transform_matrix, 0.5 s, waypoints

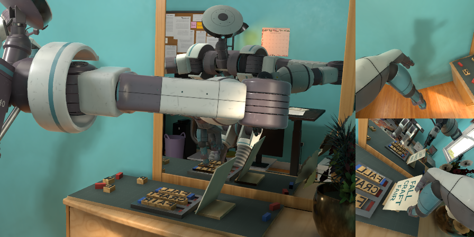R 547 -492 239, -3 -13 -99, 95 -30 1, 39, tips 21 17 153, 21 99 155, 8 54 93. L 702 304 485, 0 0 -100, -100 0 0, 119, tips 22 14 152, 30 -130 154, 6 -130 154. Camera -969 -748 649, 95 24 -17, 25 -97 3
right matrix: 0.296 0.955 -0.033 0.547 0.945 -0.298 -0.134 -0.492 -0.138 0.009 -0.990 0.239; gripper: 0.039; thumb: 0.021 0.017 0.153; index: 0.021 0.099 0.155; middle: 0.008 0.054 0.093
left matrix: -0.001 -1.000 -0.001 0.702 -1.000 0.001 -0.004 0.304 0.004 0.001 -1.000 0.485; gripper: 0.119; thumb: 0.022 0.014 0.152; index: 0.030 -0.130 0.154; middle: 0.006 -0.130 0.154

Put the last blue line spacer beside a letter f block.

right matrix: 0.300 0.953 -0.031 0.564 0.944 -0.302 -0.131 -0.601 -0.134 0.010 -0.991 0.201; thumb: 0.022 0.016 0.154; middle: 0.008 0.054 0.092
left matrix: -0.003 -1.000 -0.002 0.702 -1.000 0.003 -0.002 0.303 0.002 0.002 -1.000 0.485
